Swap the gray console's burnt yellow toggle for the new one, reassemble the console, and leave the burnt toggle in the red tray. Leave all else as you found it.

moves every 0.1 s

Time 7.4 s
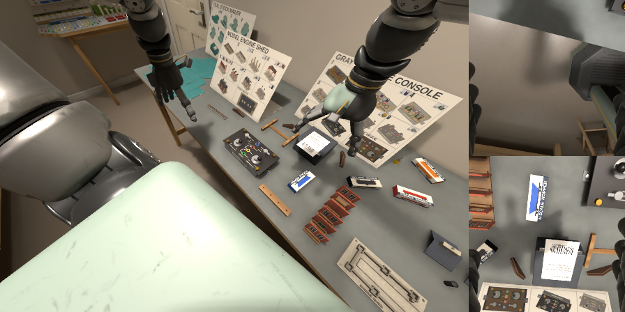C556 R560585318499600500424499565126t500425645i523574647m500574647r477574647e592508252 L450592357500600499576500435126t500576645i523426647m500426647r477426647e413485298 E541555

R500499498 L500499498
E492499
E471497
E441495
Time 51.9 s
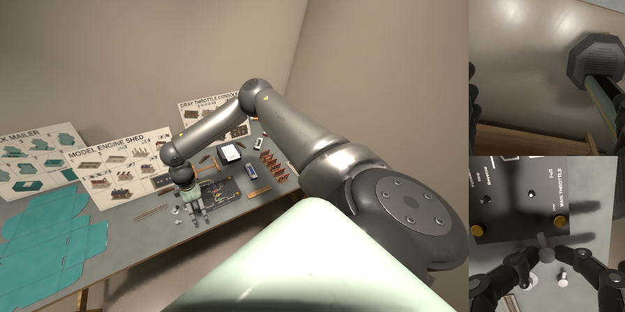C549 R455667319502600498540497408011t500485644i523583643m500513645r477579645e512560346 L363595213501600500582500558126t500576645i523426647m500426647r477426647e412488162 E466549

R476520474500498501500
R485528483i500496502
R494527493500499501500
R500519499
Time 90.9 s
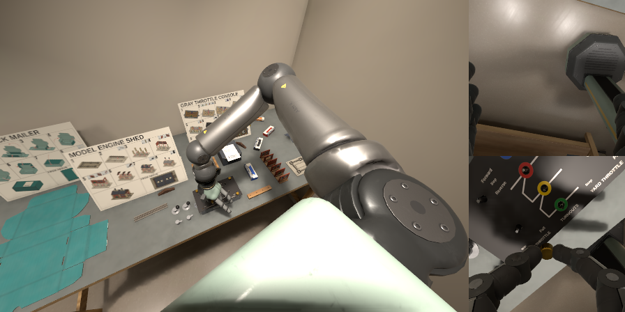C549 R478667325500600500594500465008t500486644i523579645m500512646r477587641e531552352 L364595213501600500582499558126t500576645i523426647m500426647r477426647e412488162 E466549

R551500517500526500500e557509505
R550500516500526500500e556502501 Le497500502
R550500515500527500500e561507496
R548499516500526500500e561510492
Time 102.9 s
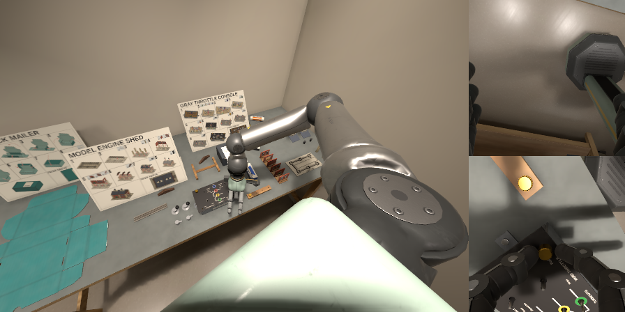C549 R502676338501600500477500403016t500482644i523600631m500516648r477601631e565571350 L363595213501600500582500558126t500576645i523426647m500426647r477426647e411488162 E466549

R500500501500508501500t500506498i500499501m500488494r500499500
R499500501500477500500t500511496i500496503m500480491r500495504
R499499501500453500500t500512496i500494505m500479490r500494505e494494502
R498499501500443500500i500494505r500494505
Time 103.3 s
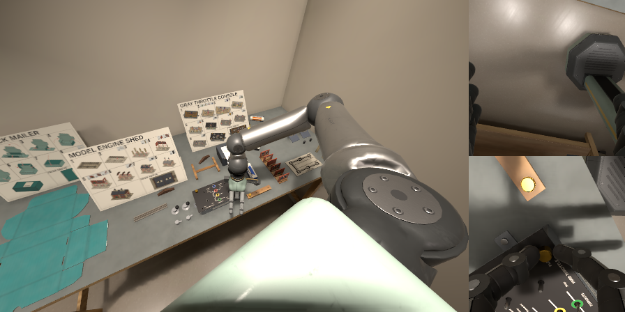C549 R503676338501600500502500400011t500484644i523598632m500513646r477598633e565570350 L363595213501600500582500558126t500576645i523426647m500426647r477426647e411488162 E466549

R498499500500440500500t500512496i500494505r500494505
R498499499499440500500i500493504m500485494r500493505e493493502
R498499498499441500500i500493504r500493505
R498499497499440500500i500493504
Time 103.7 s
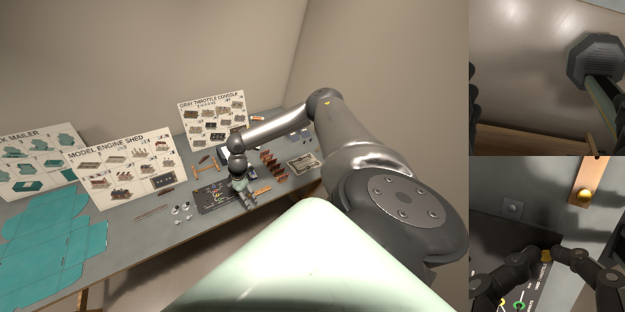C549 R502676339501600500572500431007t500486644i523591637m500511645r477592638e564567350 L363595213501600499582500558126t500576645i523426647m500426647r477426647e411488162 E466549

R499499497499441500500t500511495i500495503r500495503e495492502
R500499496499440500500i500495503
R500499496499440500500i500495503
R501499496499440499500i500495503r500497501
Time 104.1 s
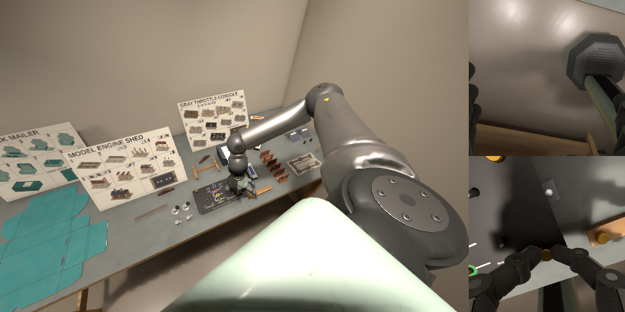C549 R502675339500600500598500522007t500486644i523584641m500511646r477586642e563564351 L363595213501600500582500558126t500576645i523426647m500426647r477426647e412488161 E466549

R502500496499439499500e492491502
R502500496499439499500i500495503r500497502
R503499496499445499500r500495502
R504499497499465499500
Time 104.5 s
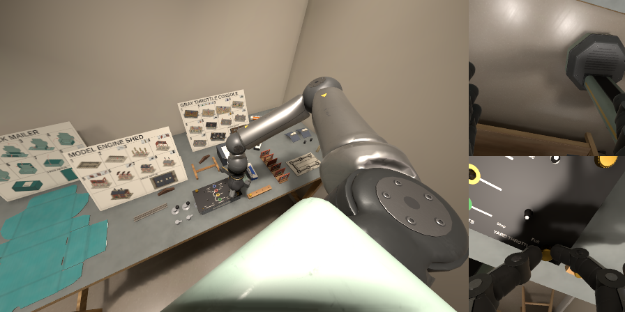C549 R502675338500600500546500589007t500486644i523579644m500511646r477583643e560560351 L363594213501600500582500558126t500576645i523426647m500426647r477426647e412488162 E466549

R504500497499487500500r500498501
Rt500510496r500498501
hold
R504500498500499499500t500507497m500487494
